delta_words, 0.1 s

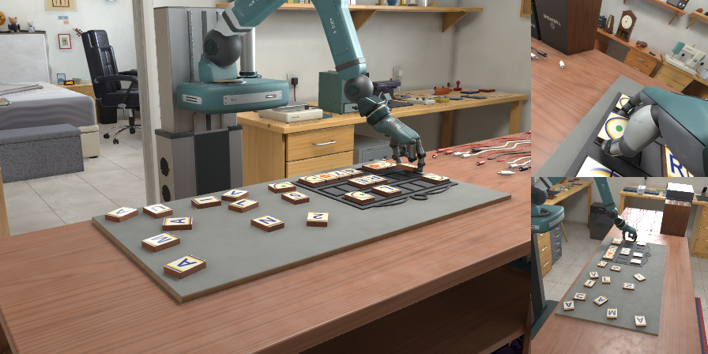R 371 341 1337, 27 94 19, 57 0 -82, 34, tips 15 13 124, 15 79 125, 7 45 63. Base. Camera 384, 0 27 96, 100 1 0

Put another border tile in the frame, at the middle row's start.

R down 7 tipaway 0 close 15t500509499i501492499m500500500 B500500500
